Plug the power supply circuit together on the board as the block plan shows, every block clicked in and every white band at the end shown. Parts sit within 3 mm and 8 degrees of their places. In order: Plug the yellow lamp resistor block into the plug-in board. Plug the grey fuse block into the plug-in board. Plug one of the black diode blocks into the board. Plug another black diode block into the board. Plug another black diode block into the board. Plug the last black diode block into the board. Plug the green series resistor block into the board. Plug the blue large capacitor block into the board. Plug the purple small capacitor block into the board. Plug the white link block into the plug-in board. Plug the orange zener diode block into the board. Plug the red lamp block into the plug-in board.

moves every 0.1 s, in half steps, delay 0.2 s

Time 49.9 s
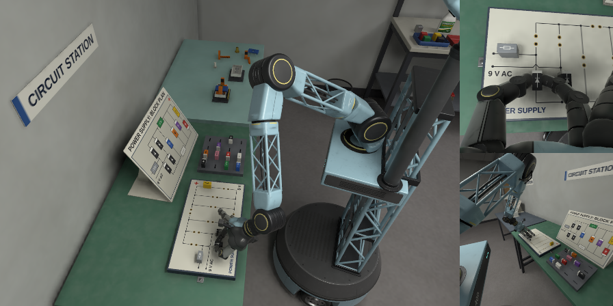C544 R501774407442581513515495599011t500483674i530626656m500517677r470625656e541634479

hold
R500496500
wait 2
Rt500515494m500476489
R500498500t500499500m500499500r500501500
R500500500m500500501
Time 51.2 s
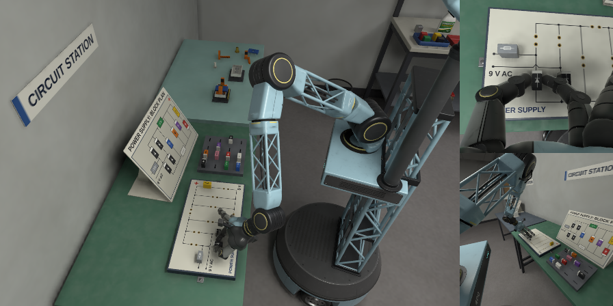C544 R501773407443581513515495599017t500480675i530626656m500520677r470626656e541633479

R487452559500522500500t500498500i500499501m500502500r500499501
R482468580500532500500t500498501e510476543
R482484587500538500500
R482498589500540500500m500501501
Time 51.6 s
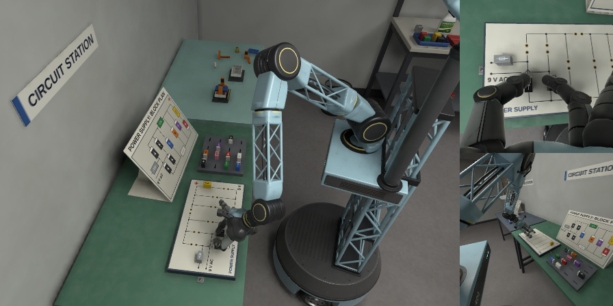C544 R500764413444581517522495597020t500477675i530626656m500521677r470626656e545626484

R480500589502542500500t500499500
R480500589502542500500
R478500588502540500500
R480500587500540500500
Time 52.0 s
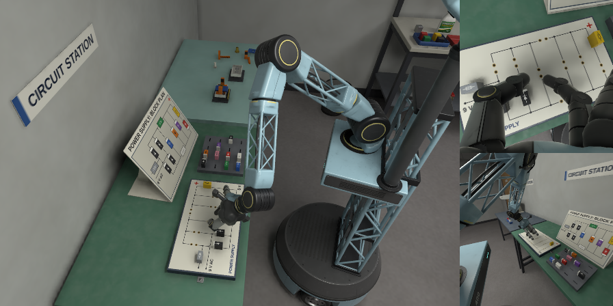C544 R497762432450581532548496587023t500476676i530625657m500522678r470625657e545624491

R479500591500540500500
R478500589502540500500
R478500589502540500500
R480500589502540501500e491510539
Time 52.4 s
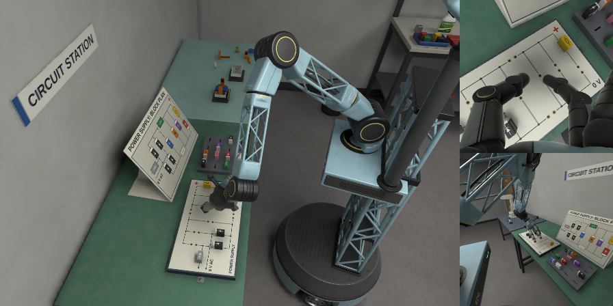C544 R492762451462581544572496570024t500475676i530625657m500522678r470625657e545624498

R479500591500540502500
R478500589500540500500
R478502589502540500500
R479502591502540500500
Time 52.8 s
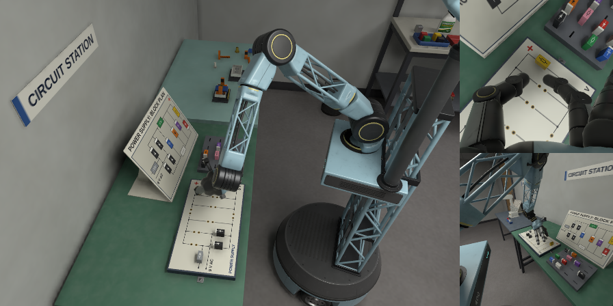C544 R488762470476581554589496546024t500475676i530625657m500522678r470625657e544626507

R479502591502540500500
R479500591500540500500
R479502591500540502500
R479508591500538502500
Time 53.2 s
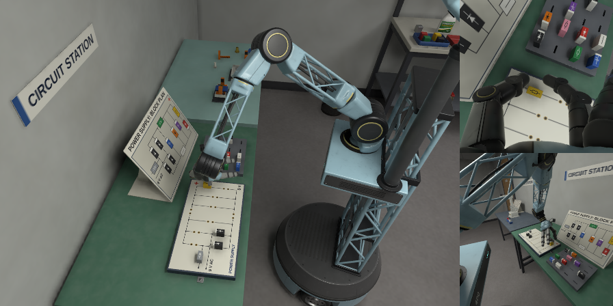C544 R484762489493580559598495519024t500475676i530625657m500522678r470625657e543628515

R480514587502536500500
R484518572502524500500
R490516552500510500500
R496510528500502500500
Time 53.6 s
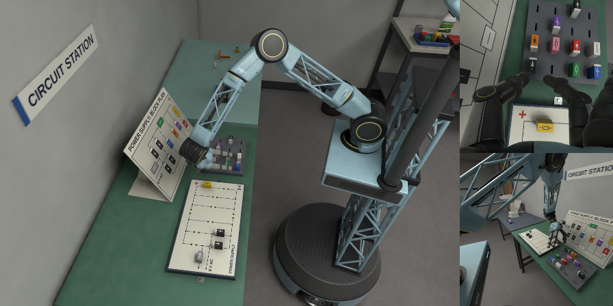C544 R480764508509580559599495491024t500475676i530625657m500522678r470625657e541633523

hold
hold
hold
hold
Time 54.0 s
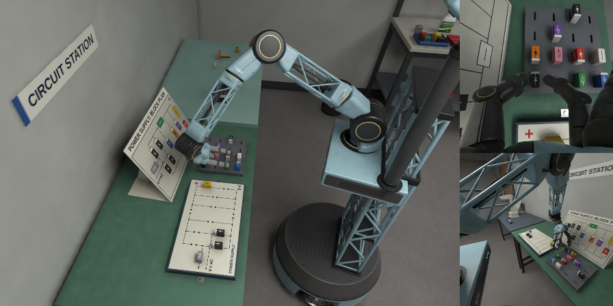C544 R479766515513580558599495485024t500475676i530625657m500522678r470625657e540635526

hold
R501510506
R502522510500498502500
R500532508
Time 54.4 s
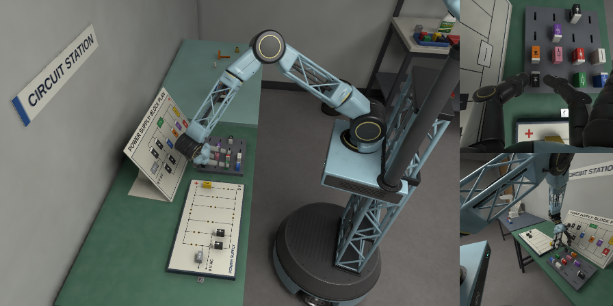C544 R479766515512580559599495486024t500475676i530625657m500522678r470625657e540635526

R500532502
R500528500
R500522500
R500510500
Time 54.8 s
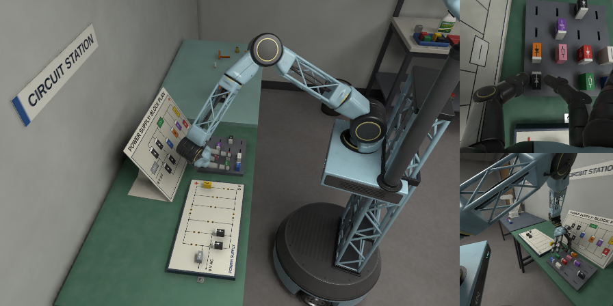C544 R479773516511580559599496486024t500475676i530625657m500522678r470625657e539638526

hold
hold
Rt500501500m500498500
Rt500504500m500494500
hold
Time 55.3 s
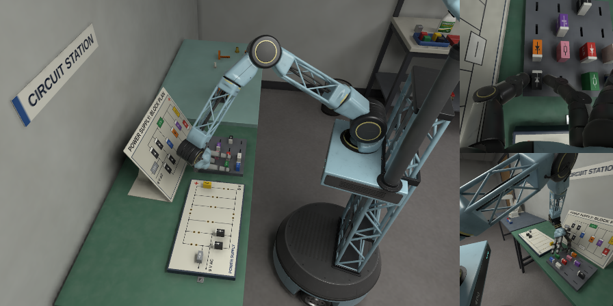C544 R479775516511580559599496487024t500475676i530625657m500522678r470625657e538639526

Rt500504500m500494499
Rt500504500m500494499
Rt500505498i500499501m500491496
Rt500516493i500496503m500474487r500496503
Rt500527487i500493506m500459476r500493506
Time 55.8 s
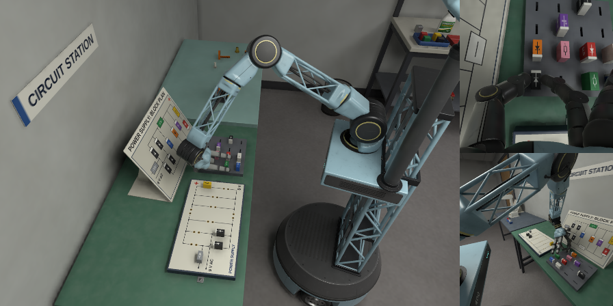C544 R479775516511580559599496487015t500479676i530625657m500517678r470625657e538639526

R500498500t500529485i500492506m500456473r500492506
R500482500i500492506r500492506
R500462498i500492506r500492506
R503440487500496500500i500492505r500492505
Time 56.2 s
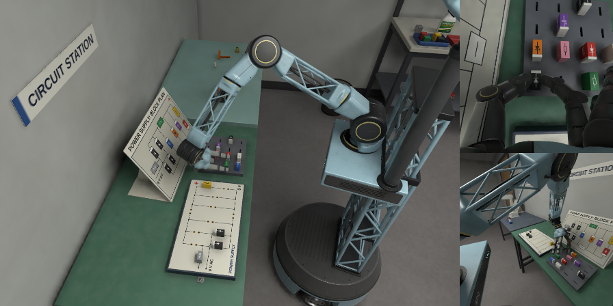C544 R479775516511580559599496487011t500481675i530619662m500515677r470619662e538639526

R507430470500490500500i500492505r500492505e525456494
R510440448500478500500i500492505r500492505
R513462435500468500500i500492505r500492505
R513484427500464500500i500492505r500492505
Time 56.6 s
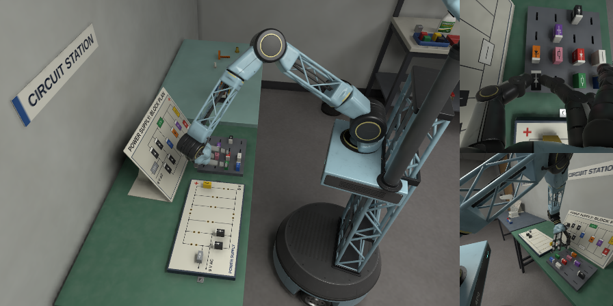C544 R479764513509580559599496490011t500481674i530609669m500515677r470608669e542632526

R513494425502464500500i500493504r500493504
R513498425501464498500
R515500425500462498500
R515500426498462500500
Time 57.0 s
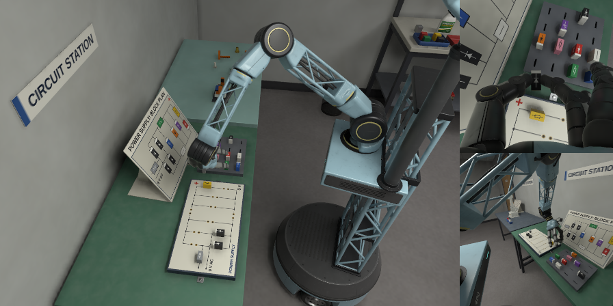C544 R481759498494580560599496515011t500481674i530600674m500515677r470600674e545626519

R515500426500464500500
R513500425500464500500
R513502425500462500500
R515500426498462500500
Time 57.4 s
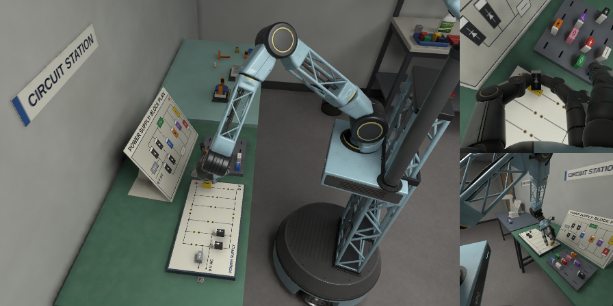C544 R484759483479580556591496541011t500481674i530598675m500515677r470598676e546623513

R514500429498462500500e504494481
R513500427500462500500e502496481
R514502429500464500500
R513500427500464500500
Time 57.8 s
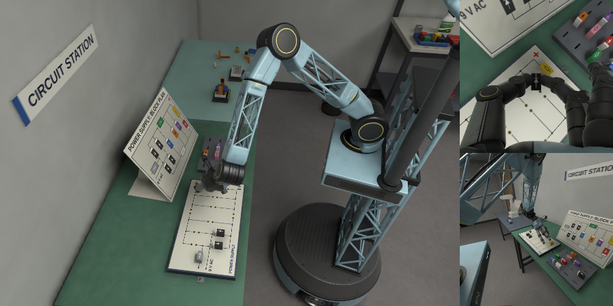C544 R486759467464580548577496564011t500481674i530598675m500515677r470598676e547621507

R513500427500462498500
R514500429500462500500
R514502429498462500500
R512502429498462500500
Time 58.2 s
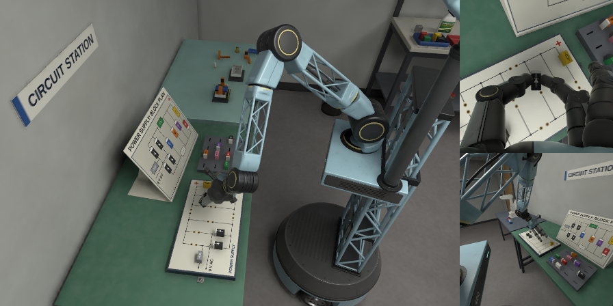C544 R489759451453580538557495582011t500481674i530598675m500515677r470598676e547621502

R510502430500462500500
R512506427500464500500
R514508429500466500500
R510508440498476499500e491514488
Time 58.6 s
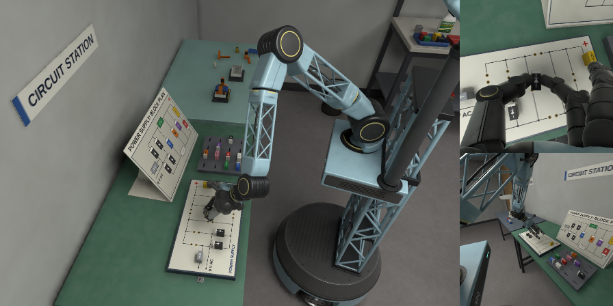C544 R491759436445580524533495594011t500481674i530598675m500515677r470598676e548620498

R508506455498488500500e491514488
R502504475498496500500
hold
hold
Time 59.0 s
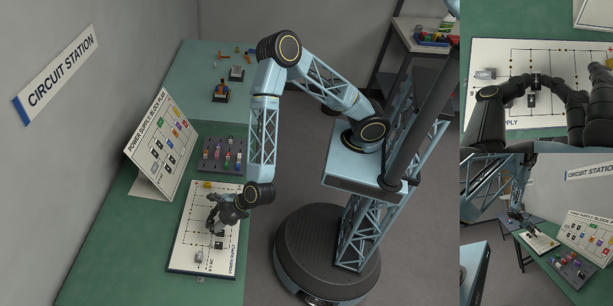C544 R493761423442580513516495599011t500481674i530598675m500515677r470598676e546623494

hold
Ri500508495r500508495
Ri500518489r500518489
Ri500518489r500518489
